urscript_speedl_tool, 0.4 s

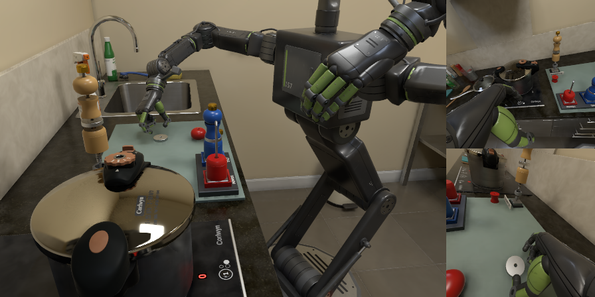R -216 446 1044, 30 93 -20, -59 2 -81, 34, tips 15 13 109, 15 80 111, 7 44 74, -10 40 66, -21 39 60. L 180 188 561, -17 93 34, 89 0 45, 70, tips 15 -4 124, 21 -89 125, 4 -89 125, -13 -90 122, -27 -92 108. Base. Camera 487, 0 44 90, 100 0 0

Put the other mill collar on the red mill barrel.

speedl(in_tool([0.002, 0.003, 0.011, 0.00, 0.00, 0.00]), a=5) # right
rq_move(165) # right
set_thumb([0.000, 0.000, 0.000]) # right
set_index([0.000, 0.000, 0.000]) # right
set_middle([0.000, 0.000, 0.000]) # right
set_ring([0.000, 0.000, 0.000]) # right
set_little([0.000, 0.000, 0.000]) # right
speedl(in_tool([0.000, 0.000, 0.000, 0.00, 0.00, 0.00]), a=5) # left
rq_move(67) # left
set_thumb([0.000, 0.000, 0.000]) # left
set_index([0.000, 0.000, 0.000]) # left
set_middle([0.000, 0.000, 0.000]) # left
set_ring([0.000, 0.000, 0.000]) # left
set_little([0.000, 0.000, 0.000]) # left
set_base([0.000, 0.000, 0.000])
